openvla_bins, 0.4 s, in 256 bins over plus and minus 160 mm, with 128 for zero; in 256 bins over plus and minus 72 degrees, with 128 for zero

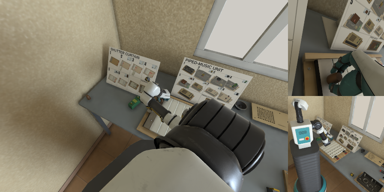R 132 25 862, -1 58 81, 91 -33 25, 19, tips 13 29 124, 24 62 124, 6 62 125, -10 43 56, -22 42 51. Base. Head -42 54. Camera 1542, 0 -59 -81

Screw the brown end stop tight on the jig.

128 128 128 128 134 137 70 127 108 134 129 138 130 128 137 130 128 128 128 128 128 128 128 128 128 128 128
